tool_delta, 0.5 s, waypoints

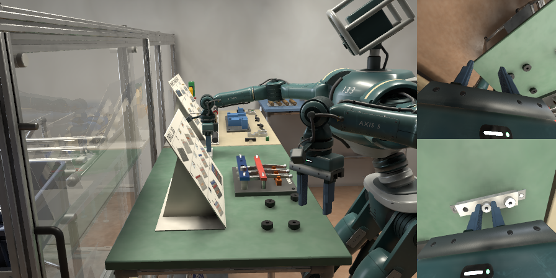R -15 459 1696, 0 100 0, 2 0 100, 20. L 224 359 818, 0 100 0, -60 0 80, 56. Base. Camera 493, -1 24 97, 100 4 0

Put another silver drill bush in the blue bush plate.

R487464456500500500481 L500500500 B500500500
